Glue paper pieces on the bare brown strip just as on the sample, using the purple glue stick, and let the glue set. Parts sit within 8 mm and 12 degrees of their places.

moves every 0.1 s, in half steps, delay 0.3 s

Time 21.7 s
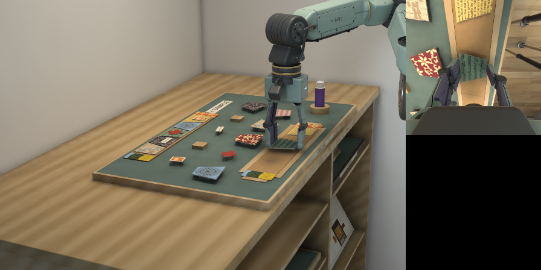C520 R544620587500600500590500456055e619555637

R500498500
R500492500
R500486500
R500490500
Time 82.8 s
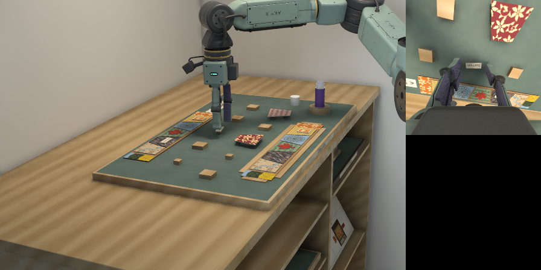C520 R507617618500600500476500403051e596556637

hold
R500500500500500500475
hold
hold
hold
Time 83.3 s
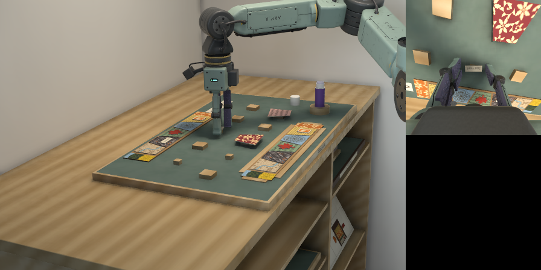C520 R507619617500600500476500403051e596558637

hold
hold
hold
hold
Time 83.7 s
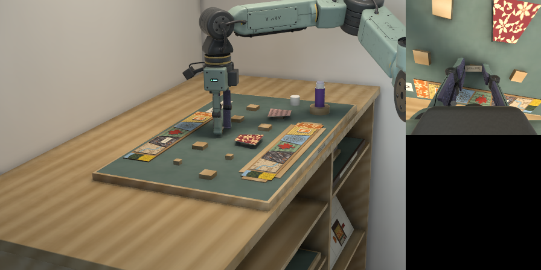C520 R507619618500600500476500403035e596558637

R500496500
R503476500
R507456504
R529446515500504500500
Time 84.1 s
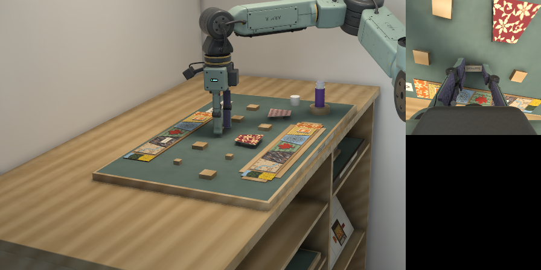C520 R507619617500600500476500403035e596558637

R553444528500506500500
R572456539500508500500
R581470545500510500500
R585474546499510499500
